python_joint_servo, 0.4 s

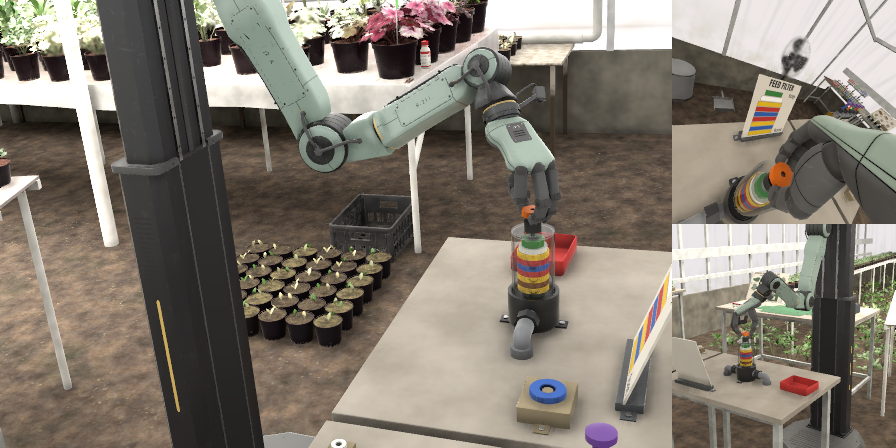R joints -4 19 101 -29 -95 44, 657 -42 224, 0 0 -100, 66 -75 0, 30, tips 20 29 148, 31 79 149, 8 78 149, -13 49 78. Torso joints 812. Base. Camera 973 -1482 815, -41 83 -37, 91 40 -9
arm.servo_j([-0.078, 0.332, 1.769, -0.506, -1.662, 0.769])
arm.gripper.move(0.030)
arm.move_thumb(0.020, 0.029, 0.148)
arm.move_index(0.031, 0.079, 0.149)
arm.move_middle(0.008, 0.078, 0.149)
arm.move_ring(-0.013, 0.049, 0.078)
torso.move(0.812)
base.move(0.000, 0.000, 0.000)

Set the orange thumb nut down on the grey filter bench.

arm.servo_j([-0.015, 0.294, 1.840, -0.339, -1.571, 0.487])
arm.gripper.move(0.014)
arm.move_thumb(0.022, 0.058, 0.140)
arm.move_index(0.028, 0.063, 0.146)
arm.move_middle(0.007, 0.066, 0.145)
arm.move_ring(-0.013, 0.049, 0.073)
